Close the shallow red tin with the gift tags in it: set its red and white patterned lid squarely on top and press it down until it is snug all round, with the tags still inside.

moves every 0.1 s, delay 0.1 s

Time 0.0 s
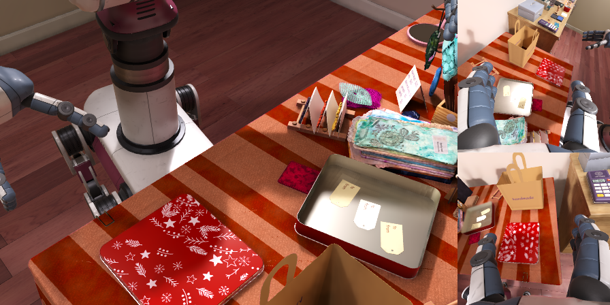C545 R443615362567554449435509424126t500425645i523574647m500574647r477574647e329590418 L566585413456552427411484543126t500576645i523426647m500426647r477426647e589566534

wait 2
Le503506500
Le503509498
R501502499t500507500i500493500m500493500r500493500 L498503500500499500500t500492500i500508500m500508500r500508500
R502505498501500500500t500512500i500488500m500488500r500488500 L493508499501497501500t500488500i500512500m500512500r500512500
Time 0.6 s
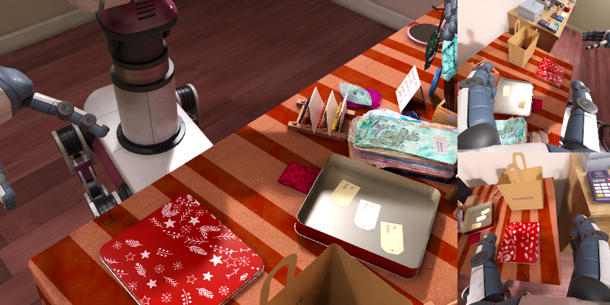C545 R443615362567554449435509425126t500425645i523574647m500574647r477574647e329591418 L566585413456552427411484543126t500576645i523426647m500426647r477426647e590568534

R504509497503500501500i500489500m500489500r500489500 L486515498503494502500t500489500i500511500m500511500r500511500
R507516495504501502500t500509499i500490499m500490499r500490499 L479526496505490504500t500491500i500511500m500511500r500511500
R509521492505501502500t500507499i500489499m500489499r500489499 L474532494506488505500t500493500i500511500m500511500r500511500e500495497
R509521492505500502500t500506500i500489500m500489500r500489500 L472534494506487504500t500494500i500511500m500511500r500511500e498489492
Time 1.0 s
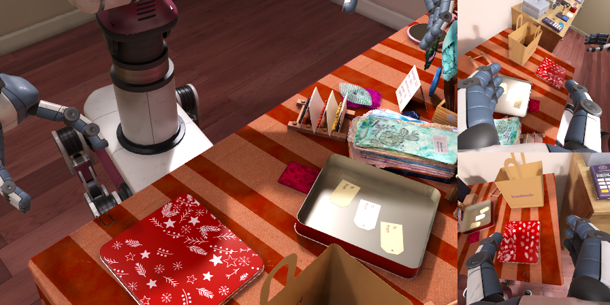C545 R445619361566557451435511425106t500437645i523560647m500560647r477560647e331591415 L560592412461554425408480534106t500563645i523440647m500440647r477440647e590567534

R508521493505501502500t500506500i500488500m500488500r500488500 L471534494506486504500t500494500i500511500m500511500r500511500e496481487
R508521493505501502500t500507500i500487500m500487500r500487500 L471533495506486505500t500493499i500511500m500511500r500511500e492472480
R509522492505501502500t500509500i500488500m500488500r500488500 L473534494506487505500t500492499i500511500m500511500r500511500e493476475
R509520492504501502500t500510500i500489500m500489500r500489500 L472534495506487504500t500491500i500511500m500511500r500511500e497489470
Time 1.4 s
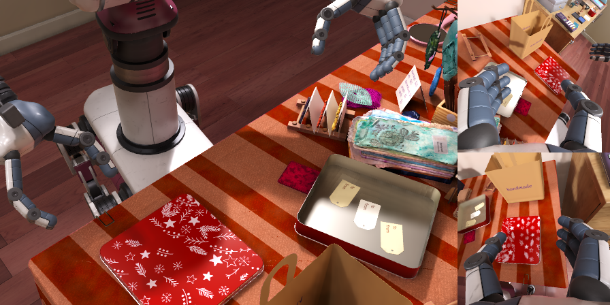C545 R449628358564562455434515427085t500443645i523546647m500546647r477546647e336590408 L548607409472558423405471513085t500556646i523453647m500453647r477453647e588560528

R509520494504500502500t500510500i500495500m500495500r500495500 L472534495506487505500t500490500i500505500m500505500r500505500e502506465
R509521493505500502500t500510500i500496500m500496500r500496500 L473533494506486505500t500490500i500504500m500504500r500504500e503518462
R509521492505501503500t500510500 L473533493505486505500t500490500
R509520493505501502500t500505500i500499500m500499500r500499500 L472531493505486505500t500500499
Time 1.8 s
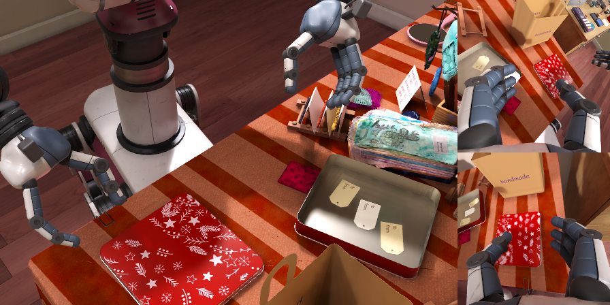C545 R453638355562567459433518428065t500454645i523537647m500537647r477537647e341590402 L536622407483564425407465492066t500546645i523462647m500462647r477462647e588560514

R508521493505501502500t500506499i500495499m500495499r500495499 L472532494505487505500t500489499i500508499m500508499r500508499
R508521492505501502500t500502500i500499500m500499500r500499500 L472534493505487505500t500495500i500501500m500501500r500501500
R509521492505500502500t500506499i500497500m500497500r500497500 L473534494506487505500t500487498i500505499m500505499r500505499
R509521493505500502500t500516497i500494499m500494499r500494499 L472533494506486504500t500499500i500497500m500497500r500497500
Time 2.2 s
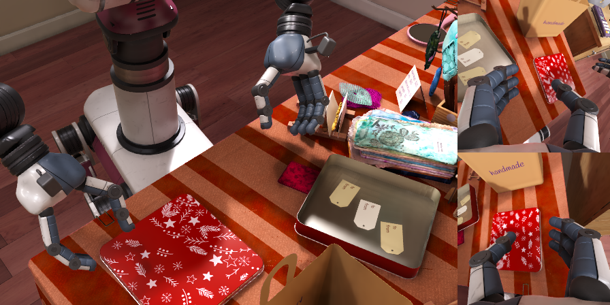C545 R456647351559572463431521431055t500460645i523533646m500533646r477533646e347591396 L524637404493569428413460471053t500538645i523467646m500467646r477467646e586569494

R509521493505501502500t500502500i500502500m500502500r500502500 L472533494506486504500
R509521492505501502500 L472534494506487505500
R508519493504501502500 L475531495505488505500
R507515495503500502500 L478526496504490503500
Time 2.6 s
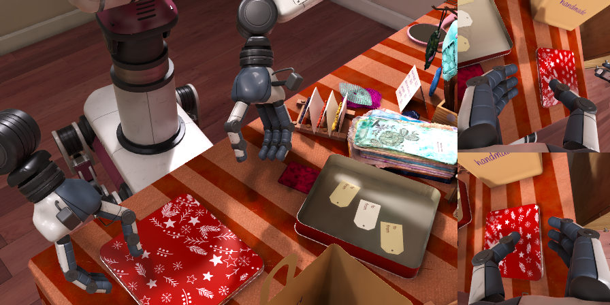C545 R460656348557576469430525433049t500466644i523533646m500533646r477533646e354592390 L512651401502575434424458450054t500536645i523465646m500465646r477465646e577578474

R505512496503500501500 L483519497503493502500t500501500e484519480
R503508497 L489513498502495502500
R502504498501501501500 L495508499501497501500
hold
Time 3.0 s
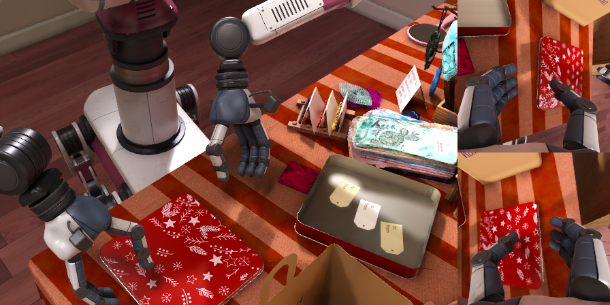C545 R463662346555579472429526434054t500464645i523535646m500535646r477535646e358592387 L505660400507578438433458440055t500537645i523464646m500464646r477464646e570586464

R500501500500500500500 L499501500
L500500500
hold
R500501500t500508500i500493500m500493500r500493500 L500500497t500493500i500507500m500507500r500507500
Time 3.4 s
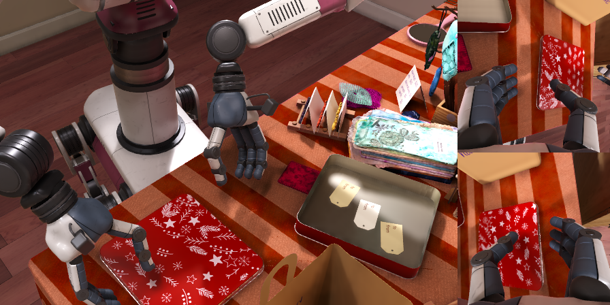C545 R463662346555579472429526435054t500464645i523535646m500535646r477535646e359592387 L504661400507578438433458439055t500537645i523464646m500464646r477464646e569587463

R500504500t500512500i500488500m500488500r500488500 L499502491t500497500i500501500m500501500r500501500
R500508500t500512500i500488500m500488500r500488500 L498505483t500486497i500507499m500507499r500507499
R500513499t500512500i500488500m500488500r500488500 L497509474t500495500i500505500m500505500r500505500
R501515499t500512500i500489500m500489500r500489500 L496512469t500496500
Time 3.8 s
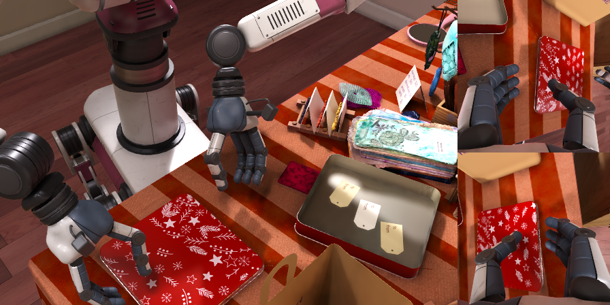C545 R463664346555579472429526435036t500472645i523526646m500526646r477526646e359593387 L504662396507578438433458439046t500532644i523468646m500468646r477468646e568587462

R500516500t500508497i500496499m500496499r500496499 L496515468t500499501i500504500m500504500r500504500
R500515500t500502500i500498500m500498500r500498500 L497516474t500489498i500505499m500505499r500505499
R500511500t500506498i500497499m500497499r500497499 L499515485t500499500i500502500m500502500r500502500
R501507500t500517493i500491497m500491497r500491497 L499512493t500492498i500504499m500504499r500504499
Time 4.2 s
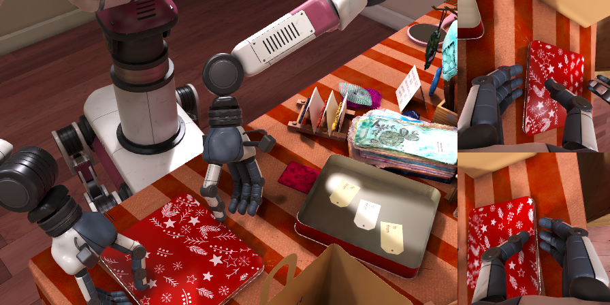C545 R463671346555579472429526435018t500482644i523518646m500518646r477518646e361595386 L502668383507579439433458439035t500526644i523474646m500474646r477474646e561591456

R501506502t500500501i500500501m500500501r500500501 L498509497t500504501i500500501m500500501r500500501
R502506503t500508497i500496499m500496499r500496499 L497506498
R503504503t500493504i500502502m500502502r500502502 L497504497
R504502503t500503500i500498500m500498500r500498500e502505500 L496503497
